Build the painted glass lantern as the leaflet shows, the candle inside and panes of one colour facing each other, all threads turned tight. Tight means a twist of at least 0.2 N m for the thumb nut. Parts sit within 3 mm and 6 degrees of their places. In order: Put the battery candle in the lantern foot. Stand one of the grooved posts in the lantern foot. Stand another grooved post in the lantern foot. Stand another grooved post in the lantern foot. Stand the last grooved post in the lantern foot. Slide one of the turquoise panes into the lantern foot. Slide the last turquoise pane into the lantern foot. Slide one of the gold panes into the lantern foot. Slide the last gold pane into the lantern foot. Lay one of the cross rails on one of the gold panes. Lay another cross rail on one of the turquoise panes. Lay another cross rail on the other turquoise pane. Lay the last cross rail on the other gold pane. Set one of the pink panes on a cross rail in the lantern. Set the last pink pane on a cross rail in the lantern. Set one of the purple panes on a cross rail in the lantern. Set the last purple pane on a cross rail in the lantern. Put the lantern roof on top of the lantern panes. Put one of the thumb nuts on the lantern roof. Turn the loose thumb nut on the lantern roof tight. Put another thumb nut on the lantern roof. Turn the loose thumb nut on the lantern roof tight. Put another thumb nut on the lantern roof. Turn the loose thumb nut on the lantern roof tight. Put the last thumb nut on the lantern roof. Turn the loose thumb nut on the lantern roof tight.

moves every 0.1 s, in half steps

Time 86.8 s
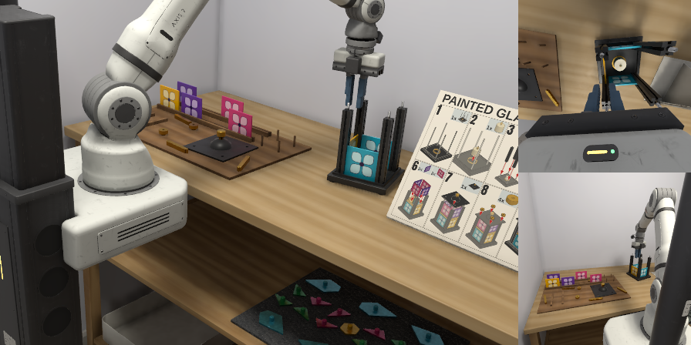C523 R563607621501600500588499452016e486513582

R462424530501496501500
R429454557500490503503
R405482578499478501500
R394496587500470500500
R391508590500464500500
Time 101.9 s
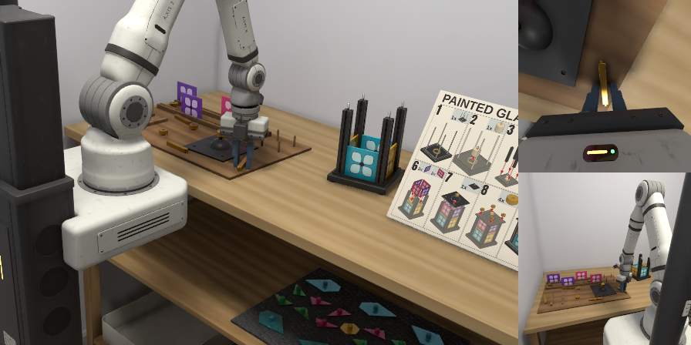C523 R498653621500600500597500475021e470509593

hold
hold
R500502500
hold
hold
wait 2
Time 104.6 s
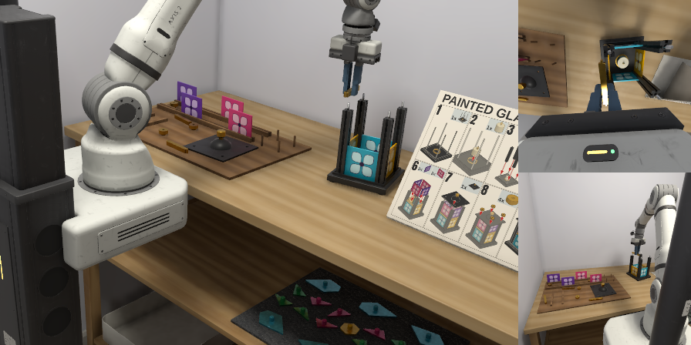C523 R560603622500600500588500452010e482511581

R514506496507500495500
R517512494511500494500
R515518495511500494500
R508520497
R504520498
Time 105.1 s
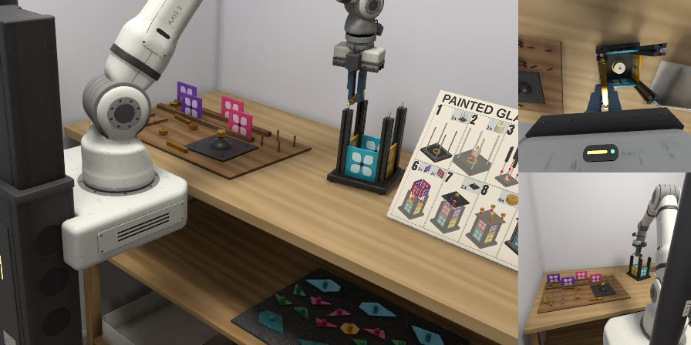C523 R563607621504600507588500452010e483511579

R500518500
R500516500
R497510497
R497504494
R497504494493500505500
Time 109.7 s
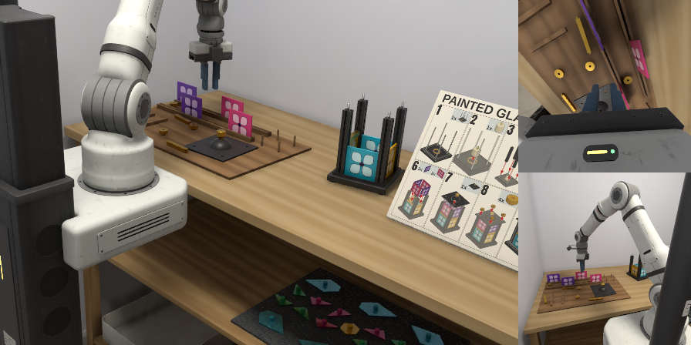C523 R469624689501600499587500549020e450514612

R404568570501466501500
R414576562501472501500
R440578545501482501500
R466568526501490501500
R489540509
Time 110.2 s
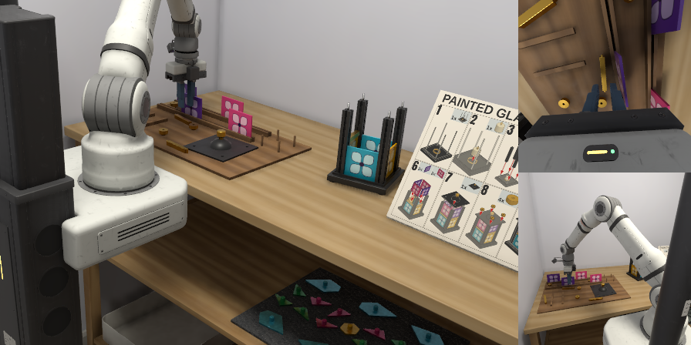C523 R453642701500600500576500564020e443525627

R497514503
R500500500
hold
hold
R500520500500502500500
R499542499
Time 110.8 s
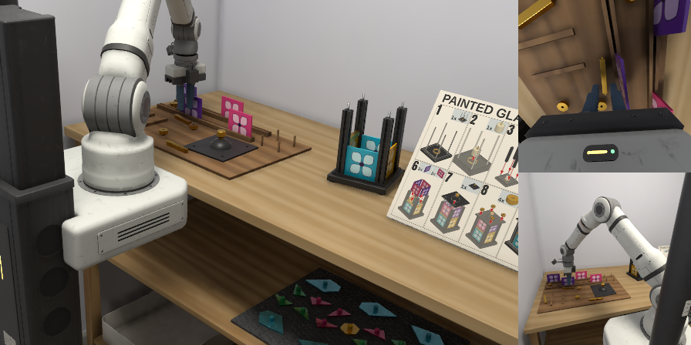C523 R453644701500600500577500564020e443527628

R499554499499502499500
R500548500
R501528499
R501512499
hold
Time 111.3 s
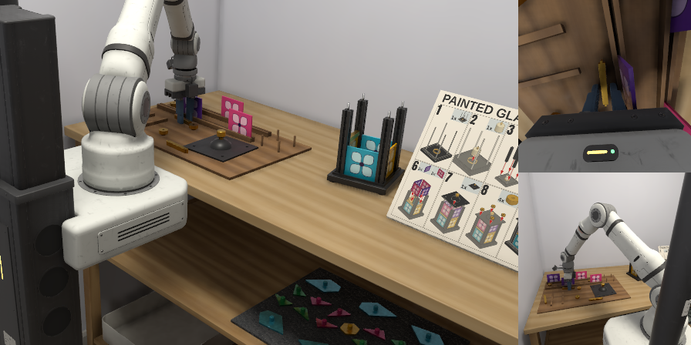C523 R453653701501600500577500563020e443532632

R500500500500500500480
hold
hold
hold
hold
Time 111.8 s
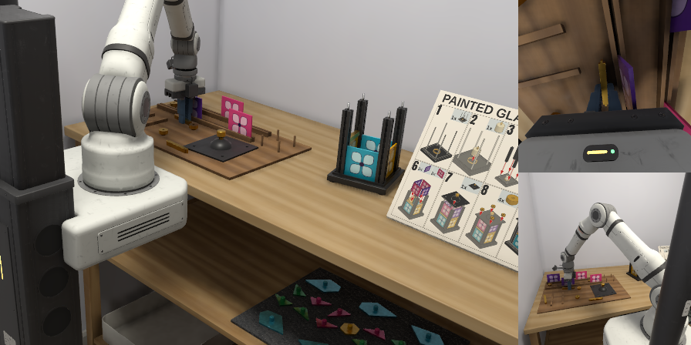C523 R453653701501600500577500563010e443532632

hold
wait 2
R500468500
R503434497
R514392491501498501500
R530376482500496500500
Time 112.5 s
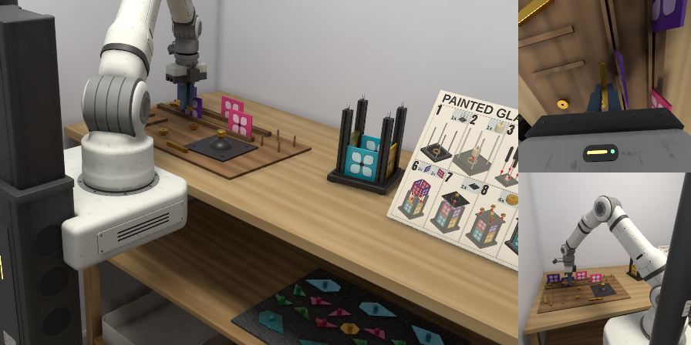C523 R455639700500600500577500564010e443526627

R555374472500492500500
R576386461500490500500
R595402449499490501500
R608416444500490500500
R615434439499490499500
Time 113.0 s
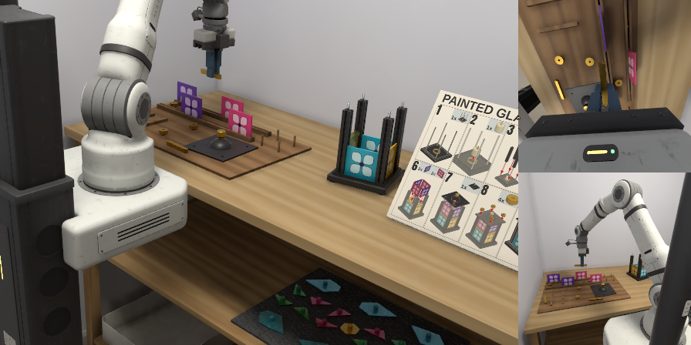C523 R477613688500600501571500570010e450513610

R620446436499490499500
R624458435499490499500
R627464434500490500500
R627472434500490500500
R628476433499488499500
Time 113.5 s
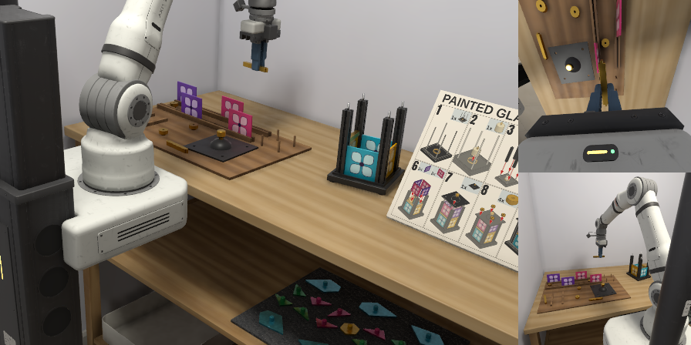C523 R508603671499600500565500576010e460509599

R630482434499488499500
R631484433499490499500
R631488433501490499500
R630488431500490497500
R628490433500490497500
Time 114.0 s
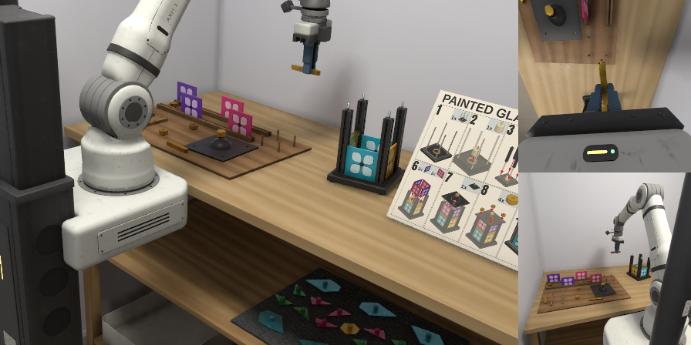C523 R540599654500600500557500582010e474511594

R630492434499490499500
R631494433500490500500
R631496433500490500500
R630500431500490500500
R624508435499492499500
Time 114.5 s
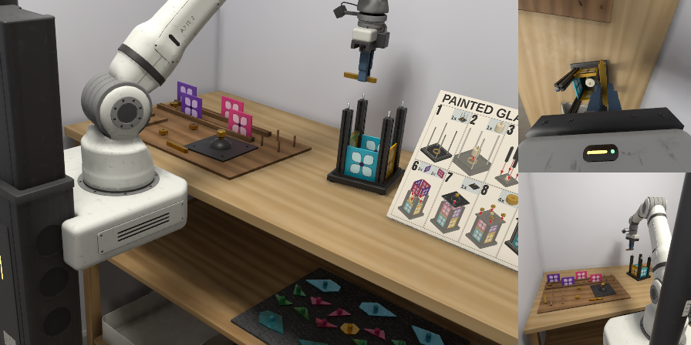C523 R573599637499600500550500587010e492521591

R601522448
R569530466500498497500
R535522483
hold
hold
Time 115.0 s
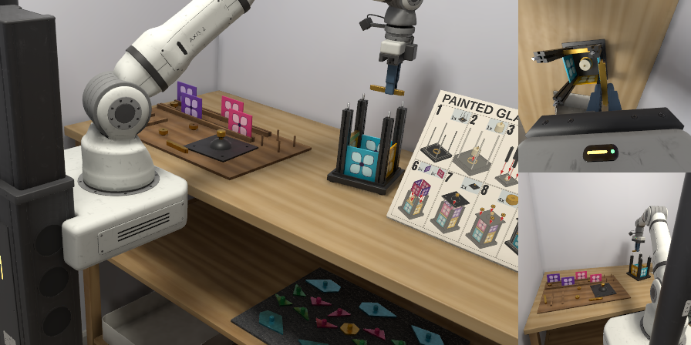C523 R585603630500600500549500587010e502530589

hold
hold
R494502495503500506500
R490506488505500510500
R488512484506500511500
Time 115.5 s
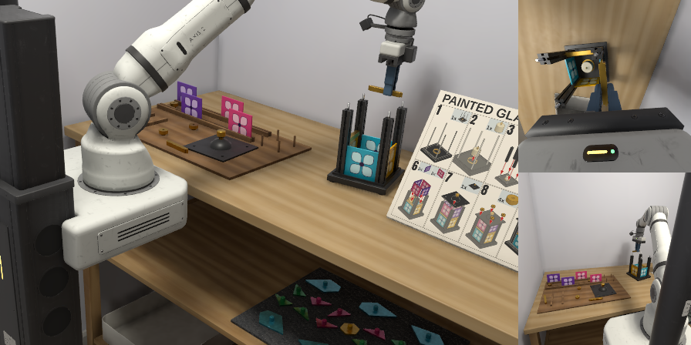C523 R584604629497600501549500587010e503530588

R491518486505500510500
R494520492502500507500
R497522494
R499518499
R499514499
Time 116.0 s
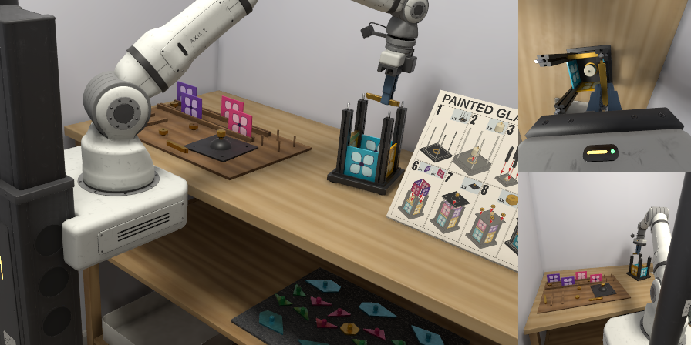C523 R583609627492600503549501587010e504531587

R504508498
R506504497
R506504497497500492500
R501508499494500483500
R500510500492500485500
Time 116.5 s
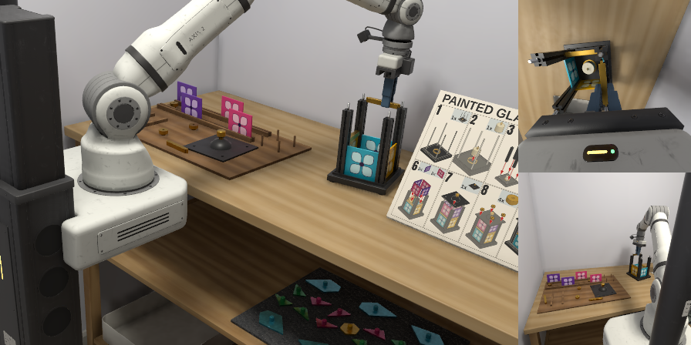C523 R583611627499600501549500587010e503530588

R499512501
hold
hold
hold
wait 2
R499526499
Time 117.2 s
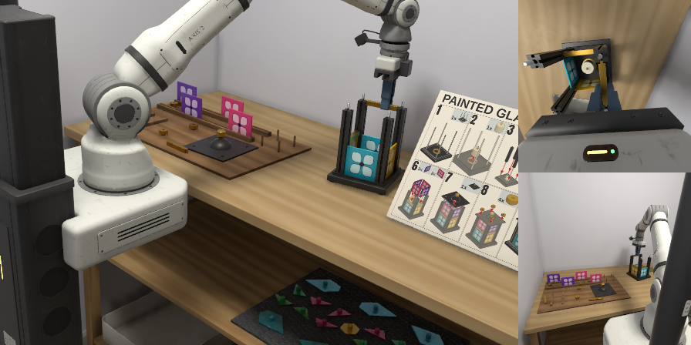C523 R583612627500600499549501587010e502529588

R500554500
R500582500
R500586500
R500570500
R500546500500500500510
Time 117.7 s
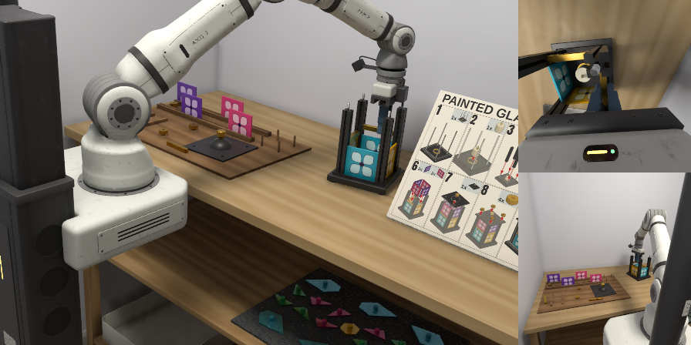C523 R583630627500600499548501587010e506534590

R500520500
hold
hold
hold
hold
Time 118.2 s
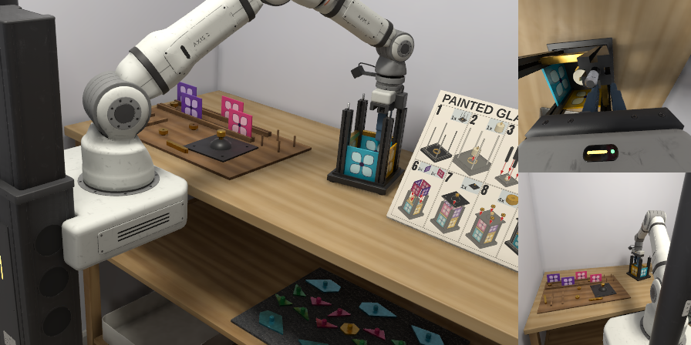C523 R583632627500600499548501587020e506535590

R500468500
R500434500
R500396500
R496378499
R492372500500502500500
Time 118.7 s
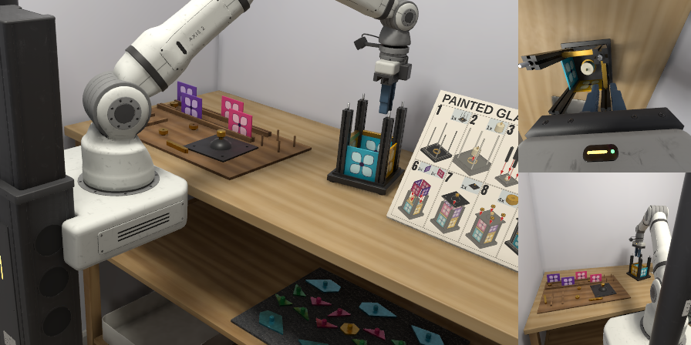C523 R583611627500600499549501587020e502529588

R479382502500508500500
R444414508500528500500
R406448514500552500500
R378482519501578501500
R369504519501594501500
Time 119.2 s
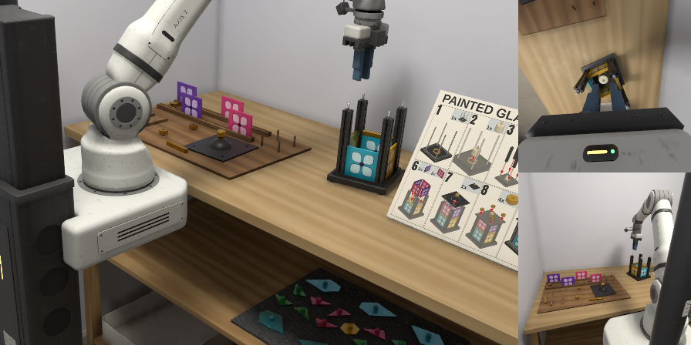C523 R563596630500600500580500560020e487515585

R368524520500600503500
R368532520499602501500
R368536520499604501500
R371538518500604503500
R372542519501602501500
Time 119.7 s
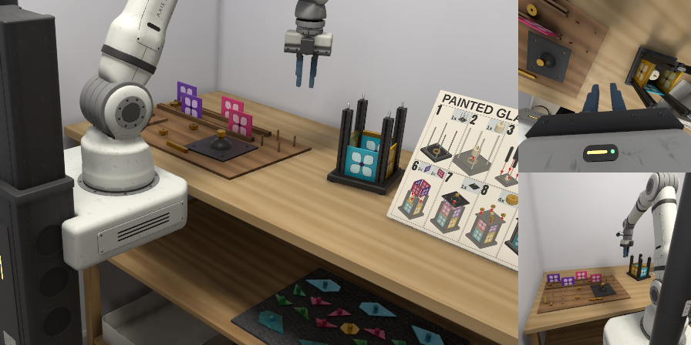C523 R530604636500600500597500476020e467504582

R374546520501602501500
R374548520499604501500
R375548519500604503500
R375548519500604503500
R375550519501602501500
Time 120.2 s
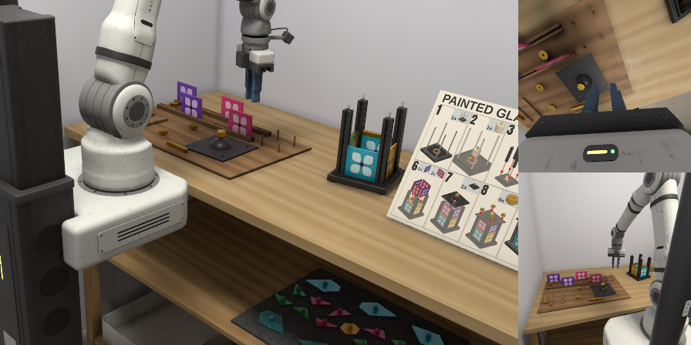C523 R499616641500600500542500409020e455500581

R375552522500602500500
R376554520500604500500
R376556520500604503500
R378558519501602501500
R382562520501592501500
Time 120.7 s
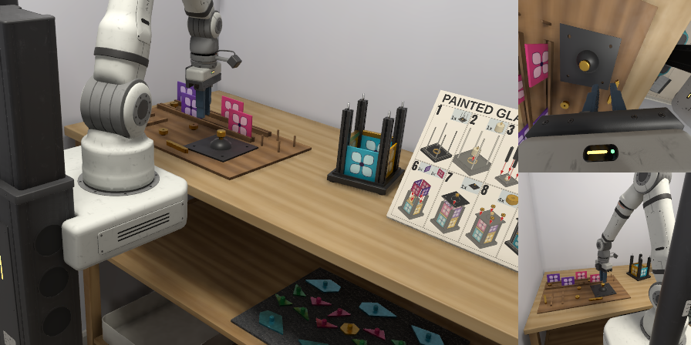C523 R468630646501600500457500410020e447501587

R389564518501578501500
R416562515500552503500
R445554510500526503500
R473534506501510501500
hold
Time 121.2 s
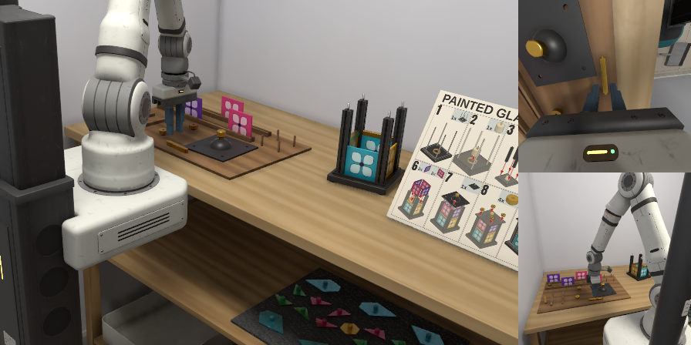C523 R452643649500600500430500428020e442505599

hold
hold
hold
hold
R500520500
R500542503
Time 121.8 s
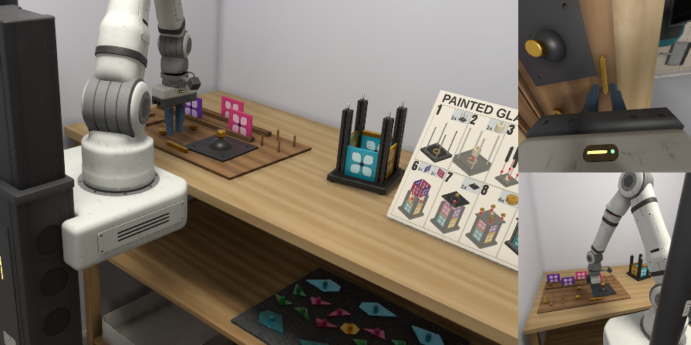C523 R452644649500600500430500428020e442506600

R500552503
R500546503
R499528499
hold
R500500500500502500500
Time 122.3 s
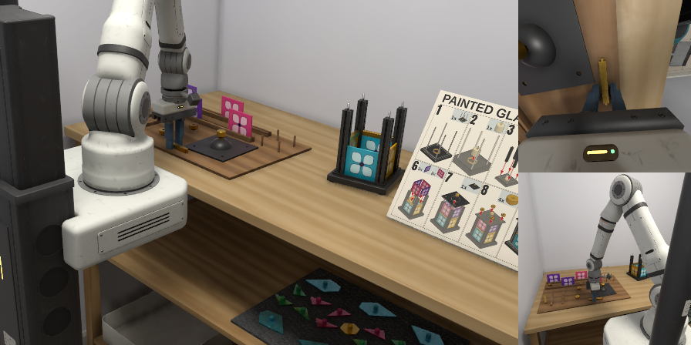C523 R451653649500600500430500428020e444510608

R500498500500500500480
hold
R500500500500500500500
hold
hold
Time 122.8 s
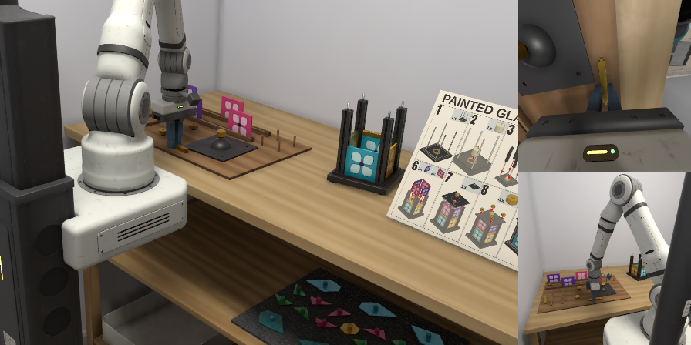C523 R452653649500600500430500429010e444510608

hold
R501468499
R508436497
R532404486500498500500
R560394476499496501500
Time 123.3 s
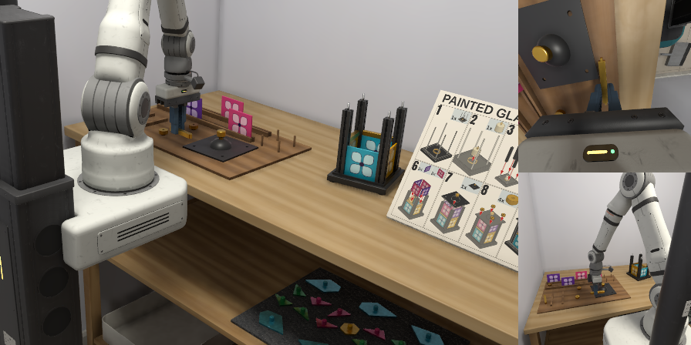C523 R454642648500600500430500428010e443505598

R588396466499492501500
R604408460499490499500
R614422455499490499500
R620430455499492499500
R625436452499492499500
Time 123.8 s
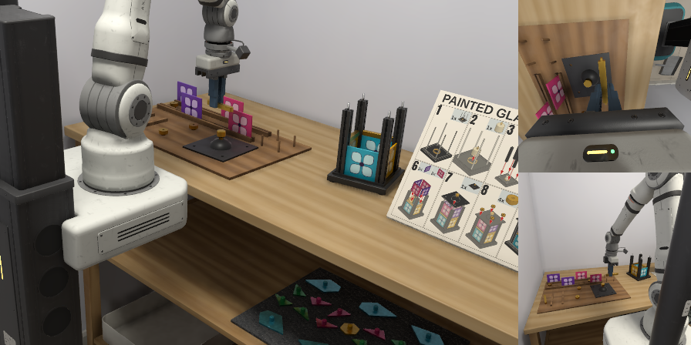C523 R482618637499600500436500423010e446498577

R628440451500490497500
R628444451500490497500
R629448450499490499500
R632452450499490499500
R632456450499490499500
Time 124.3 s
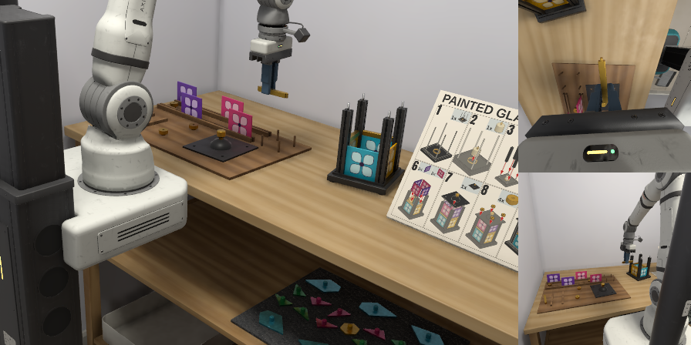C523 R514604624499600501443500418010e452498571

R632458450499490499500
R633460448499490499500
R636466448499490499500
R636474448499492499500
R636490448499492499500
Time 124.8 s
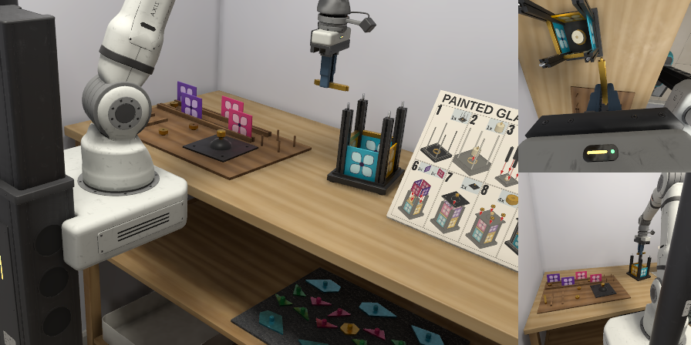C523 R547596611499600500449500414010e467502572

R631508451499492499500
R597534464
R557548479
R524538492
hold
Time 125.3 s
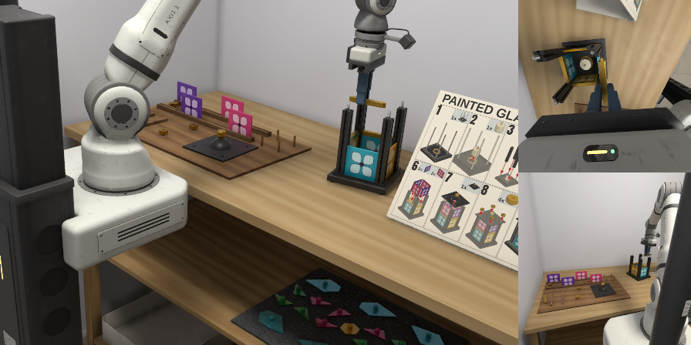C523 R564603604500600500452500412010e483509574

hold
hold
R503502508498500496500
R508506515495500490500
R509514517494498489500
